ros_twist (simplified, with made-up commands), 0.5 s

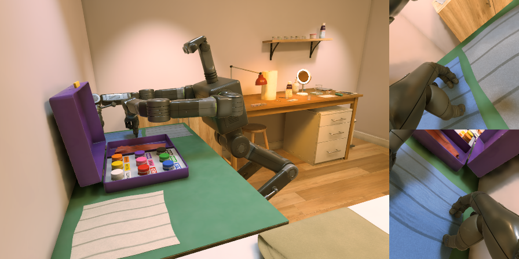R 687 -186 15, 0 1 -100, 0 100 1, 44, tips 14 14 125, 24 72 125, 6 73 125, -10 40 66, -22 39 60. L 497 -180 15, 0 -1 -100, 0 100 -1, 44, tips 15 -16 125, 24 -75 126, 6 -73 125, -10 -40 66, -21 -39 60. Base. Camera 544 1149 440, -28 -91 -31, -95 31 -4

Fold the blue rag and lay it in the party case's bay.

right_twist: {linear: {x: 0.000, y: 0.000, z: -0.002}, angular: {x: 0.01, y: 0.01, z: 0.02}}
right_gripper: {position: 0.000}
right_thumb: {thumb_x: 0.008, thumb_y: 0.084, thumb_z: -0.024}
right_index: {index_x: -0.004, index_y: -0.033, index_z: -0.012}
right_middle: {middle_x: -0.002, middle_y: -0.032, middle_z: -0.014}
right_ring: {ring_x: 0.000, ring_y: 0.000, ring_z: -0.006}
right_little: {little_x: 0.002, little_y: 0.000, little_z: -0.007}
left_twist: {linear: {x: 0.000, y: 0.000, z: 0.000}, angular: {x: 0.00, y: 0.00, z: 0.00}}
left_gripper: {position: 0.000}
left_thumb: {thumb_x: 0.008, thumb_y: -0.073, thumb_z: -0.027}
left_index: {index_x: -0.004, index_y: 0.040, index_z: -0.013}
left_middle: {middle_x: -0.002, middle_y: 0.037, middle_z: -0.015}
left_ring: {ring_x: 0.000, ring_y: 0.000, ring_z: -0.006}
left_little: {little_x: 0.001, little_y: 0.000, little_z: -0.006}
cmd_vel: {linear: {x: 0.000, y: 0.000}, angular: {z: 0.000}}
